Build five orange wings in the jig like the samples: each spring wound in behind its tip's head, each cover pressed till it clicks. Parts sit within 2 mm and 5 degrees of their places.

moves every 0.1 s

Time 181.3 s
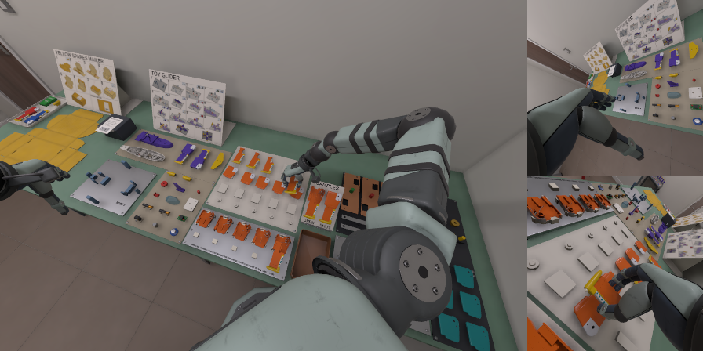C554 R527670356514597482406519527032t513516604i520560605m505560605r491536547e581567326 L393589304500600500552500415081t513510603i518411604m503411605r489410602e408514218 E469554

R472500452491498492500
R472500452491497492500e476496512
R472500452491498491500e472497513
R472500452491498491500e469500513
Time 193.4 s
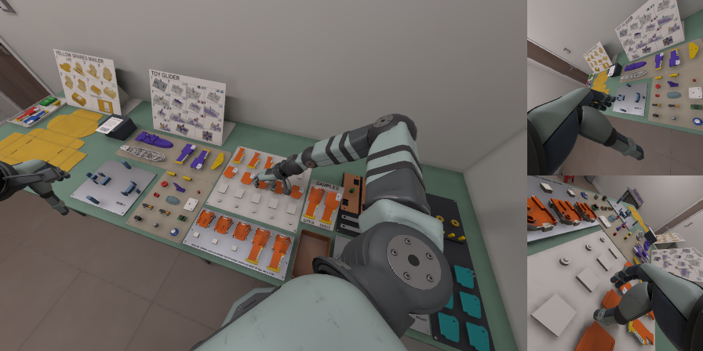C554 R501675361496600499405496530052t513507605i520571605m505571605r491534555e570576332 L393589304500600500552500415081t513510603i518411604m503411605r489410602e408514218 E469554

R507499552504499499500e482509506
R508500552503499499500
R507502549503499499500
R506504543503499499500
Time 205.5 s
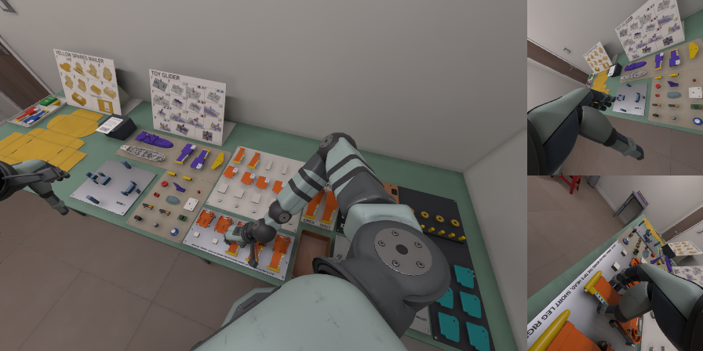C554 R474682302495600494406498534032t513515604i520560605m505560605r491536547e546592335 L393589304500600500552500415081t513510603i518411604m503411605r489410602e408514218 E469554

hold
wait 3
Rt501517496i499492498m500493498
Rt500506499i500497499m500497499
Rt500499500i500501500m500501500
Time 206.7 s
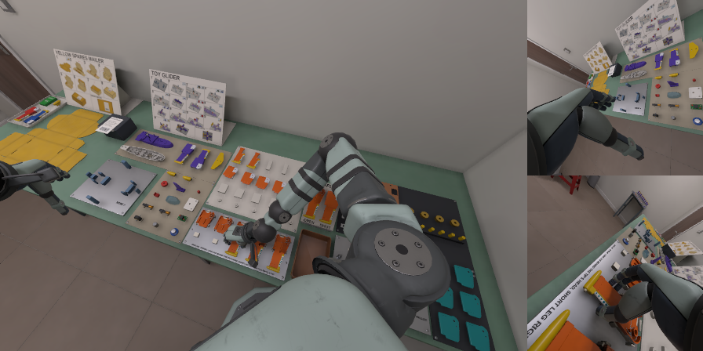C554 R474682302495600494406498534038t513512605i520563605m505563605r491536547e546592335 L393589304500600500552500415081t513510603i518411604m503411605r489410602e408514218 E469554

Rt500492500i500510500m500510500r500499504
Rt500491500i500511500m500511500r501498505
Rt500491500i500511500m500511500r501499505
Rr500499504
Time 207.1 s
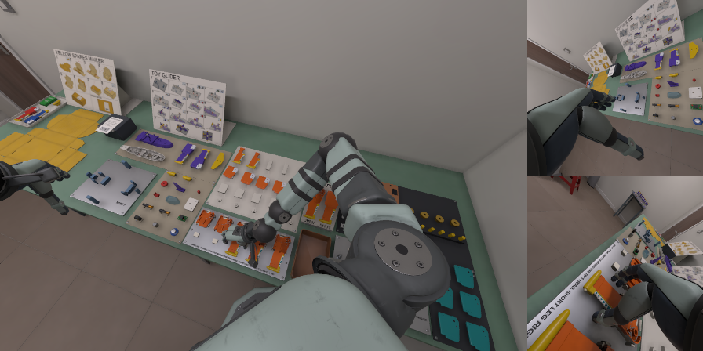C554 R474682302495600494406498534061t512502605i520576605m505576605r492534553e546592335 L393589304500600500552500415081t513510603i518411604m503411605r489410602e408514218 E469554

Rr500500503
hold
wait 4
R500498499
R501493499
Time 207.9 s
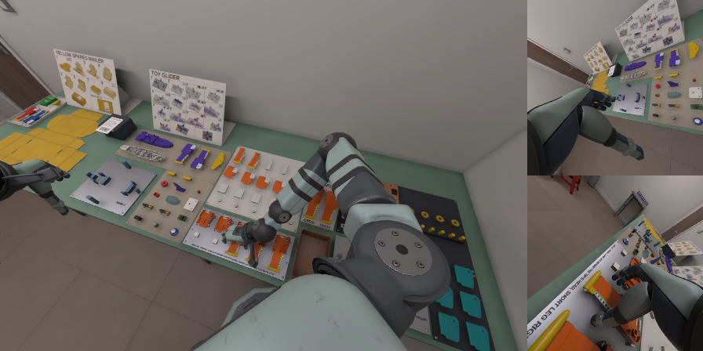C554 R474681302495600494406498534066t512500605i520579605m505579605r492534555e546592335 L393589304500600500552500415081t513510603i518411604m503411605r489410602e408514218 E469554

R501487500
R506482506
R511481515
R520487527e532482499
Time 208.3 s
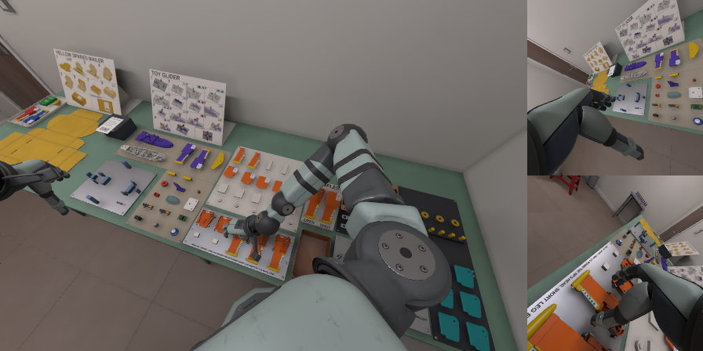C554 R477674307495600494406498534066t512500605i520579605m505579605r492534555e551586336 L393589304500600500552500415081t513510603i518411604m503411605r489410602e408514218 E469554

R527495537e539486495
R530499543501500500500
R531499545
R531499545501499500500
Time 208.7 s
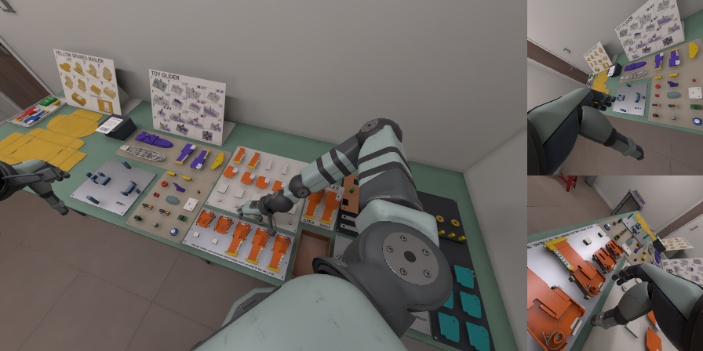C554 R489674325495600495406497534066t512500605i520579605m505579605r492534555e566580333 L393589304500600500552500415081t513510603i518411604m503411605r489410602e408514218 E469554

R531500545
R530499544501500500500
R531499545501500500500
R531499545e515499492
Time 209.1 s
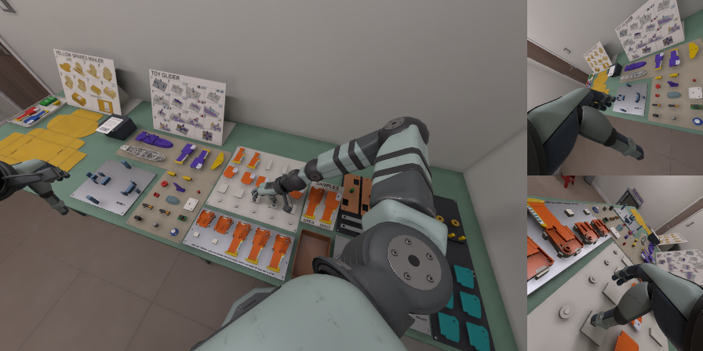C554 R500674342495600496406497533066t512500605i520579605m505579605r492534555e576576329 L393589304500600500552500415081t513510603i518411604m503411605r489410602e408514218 E469554

R531500544501499500500e511500494
R529503541
R526505538501500500500
R519509529
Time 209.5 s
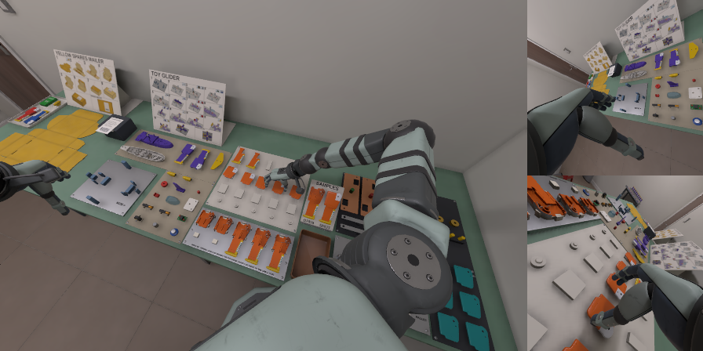C554 R513676361495600497405496532066t512500605i520579605m505579605r492534555e578577327 L393589304500600500552500415081t513510603i518411604m503411605r489410602e408514218 E469554

R513511519
R507509510
R504505504
hold
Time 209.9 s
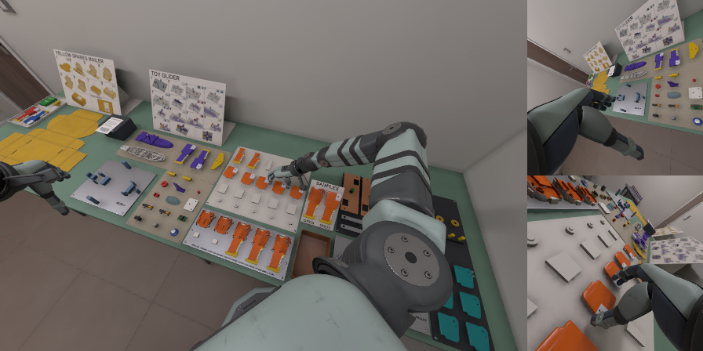C554 R516680365495600497405496532066t512500605i520579605m505579605r492534555e576579328 L393589304500600500552500415081t513510603i518411604m503411605r489410602e408514218 E469554

hold
R499499499
hold
hold
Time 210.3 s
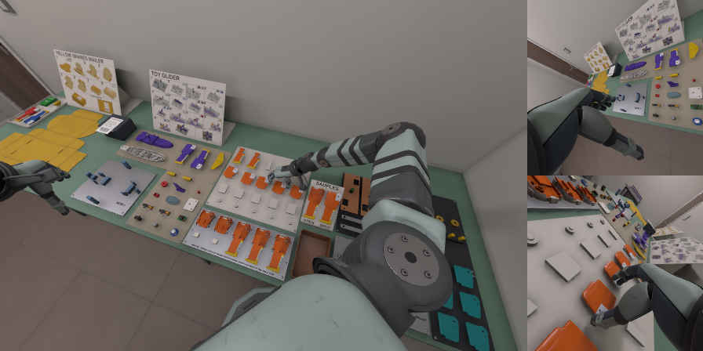C554 R516680366495600497405496532066t512500605i520579605m505579605r492534555e576579329 L393589304500600500552500415081t513510603i518411604m503411605r489410602e408514218 E469554

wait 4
R499498498
hold
hold
hold
R501506499501500499500t500503500i500497500m501496500
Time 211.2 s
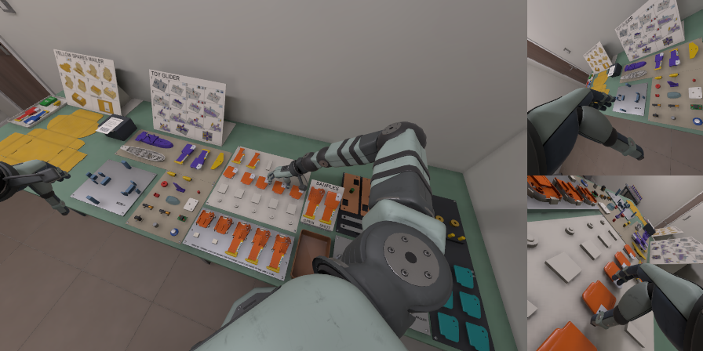C554 R516680365495600497405496532066t512500605i520579605m505579605r492534555e576579328 L393589304500600500552500415081t513510603i518411604m503411605r489410602e408514218 E469554

R501512499t500505500i500495500m501495500
R500512498501500499500m500495500
R500508499t500504500i500495500m500495500
R500504499t500504500i500495500m500495500
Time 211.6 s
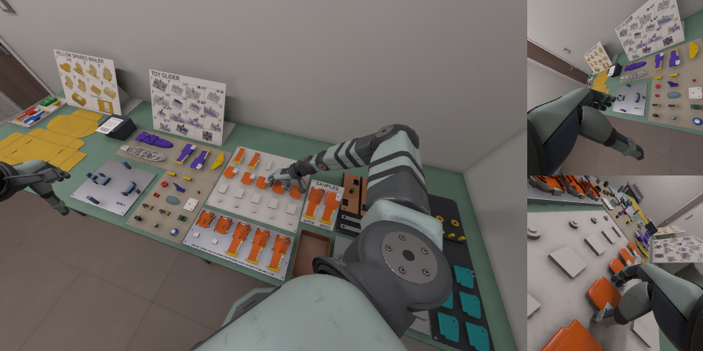C554 R516684365496600498405497532057t513504605i520573605m505573605r492534555e574581329 L393589304500600500552500415081t513510603i518411604m503411605r489410602e408514218 E469554

Rt500504500i500495500m500495500
R500499499t500504500i500495500m500495500
Rt500504500i500495500m500495500
Rt500500499i500499500m500500501
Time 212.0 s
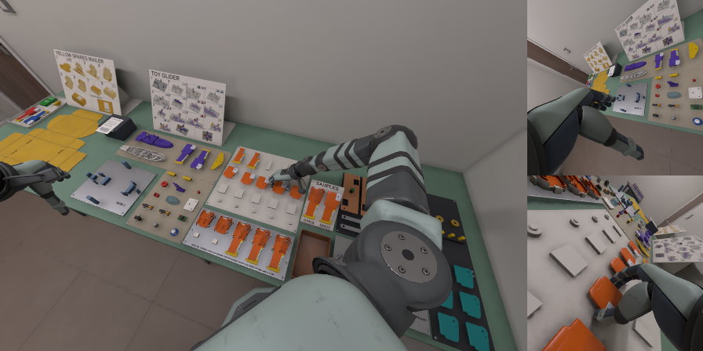C554 R516685365496600498405497532049t513507605i520568605m505569605r492534555e574582329 L393589304500600500552500415081t513510603i518411604m503411605r489410602e408514218 E469554

Rt500504500i500499500m500499500
Rr500500498
Rt500506500i500498500m500498499
Rt500505500r500500498
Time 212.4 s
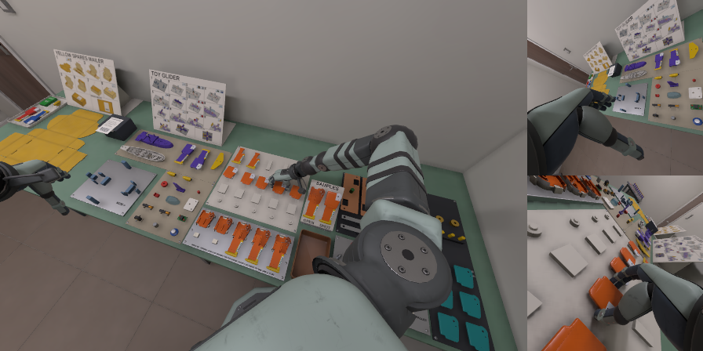C554 R516685365496600498405497532049t513507604i520569605m505569605r492534554e574582329 L393589304500600500552500415081t513510603i518411604m503411605r489410602e408514218 E469554

Rr500501498
R499497499
R499494499
R500487498
